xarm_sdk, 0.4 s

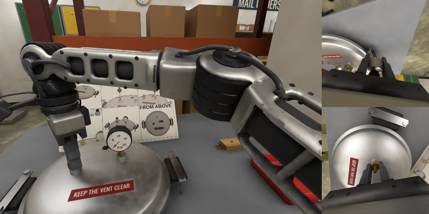R 455 84 102, 0 -1 -100, 90 44 0, 21. L 360 265 120, 44 -24 -87, 48 88 0, 33. Base. Head -15 21. Camera 130 -25 333, 90 -25 -35, -27 -96 0
right.set_servo_cartesian([454.5, 83.6, 102.4, -179.8, 0.3, 116.0])
right.set_gripper_position(165)
left.set_servo_cartesian([360.3, 265.1, 120.4, -179.9, 29.9, 151.5])
left.set_gripper_position(258)
base.move(0.0, 0.0, 0.0)
head.move(-15.4, 20.5)

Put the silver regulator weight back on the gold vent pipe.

right.set_servo_cartesian([454.6, 84.5, 102.3, -179.8, 0.3, 66.0])
right.set_gripper_position(0)
left.set_servo_cartesian([360.1, 265.0, 120.8, -179.9, 30.0, 151.5])
left.set_gripper_position(0)
base.move(-0.1, 0.0, 0.0)
